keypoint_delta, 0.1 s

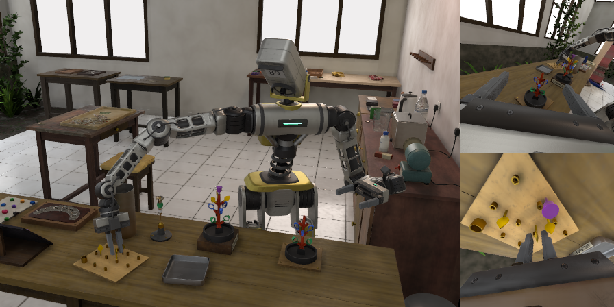R -370 805 1288, 19 93 -32, 85 1 53, 18. L 433 632 1373, -90 9 -43, -43 0 90, 110. Base. Camera 1649, 1 33 94, 100 -2 0

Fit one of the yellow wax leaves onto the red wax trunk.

R500500500510500506490499493 B500500500
